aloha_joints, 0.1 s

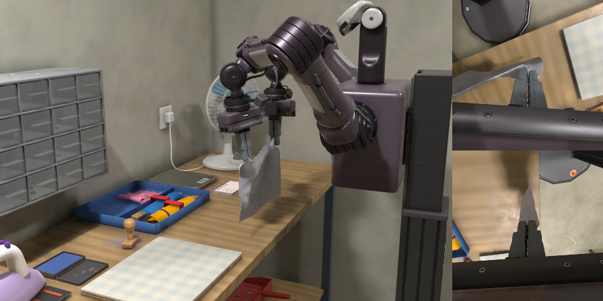R joints 132 24 -93 120 -68 41 109, 316 17 1060, -6 17 -98, -100 4 7, 2. L joints 165 46 -136 127 -78 55 126, 329 219 1066, -15 -4 -99, 47 88 -11, 2. Torso joints 649. Base. Camera -156 1450 1405, 39 -89 -24, -92 -40 -1
[2.887, 0.802, -2.372, 2.220, -1.366, 0.955, 2.202, 0.02, 2.307, 0.421, -1.621, 2.097, -1.191, 0.724, 1.910, 0.02, 0.649, 0.000, 0.000, 0.000]

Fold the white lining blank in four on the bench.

[2.887, 0.802, -2.372, 2.219, -1.366, 0.955, 2.202, 0.03, 2.307, 0.421, -1.621, 2.097, -1.192, 0.725, 1.911, 0.00, 0.649, 0.000, 0.000, 0.000]
